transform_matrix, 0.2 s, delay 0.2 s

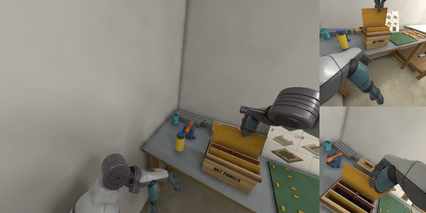R 586 -349 281, 10 -2 -99, 92 -39 10, 0, tips 23 51 150, 30 70 153, 6 69 150. L 375 -11 98, -40 -41 -82, -78 62 7, 119, tips 21 14 152, 30 -130 154, 6 -130 154. Base. Camera 170 6 645, 86 6 -51, 7 -100 0
right matrix: 0.386 0.917 0.098 0.586 0.922 -0.386 -0.024 -0.349 0.016 0.099 -0.995 0.281; gripper: 0.000; thumb: 0.023 0.051 0.150; index: 0.030 0.070 0.153; middle: 0.006 0.069 0.150
left matrix: -0.478 -0.783 -0.397 0.375 -0.672 0.617 -0.410 -0.011 0.566 0.071 -0.821 0.098; gripper: 0.119; thumb: 0.021 0.014 0.152; index: 0.030 -0.130 0.154; middle: 0.006 -0.130 0.154
base: 0.000 0.000 0.000

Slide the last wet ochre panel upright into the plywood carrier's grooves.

right matrix: 0.385 0.914 0.129 0.580 0.918 -0.393 0.048 -0.361 0.095 0.100 -0.990 0.247; thumb: 0.025 0.066 0.145; index: 0.030 0.061 0.150; middle: 0.006 0.063 0.147
left matrix: -0.476 -0.784 -0.398 0.375 -0.671 0.617 -0.412 -0.011 0.568 0.071 -0.820 0.098
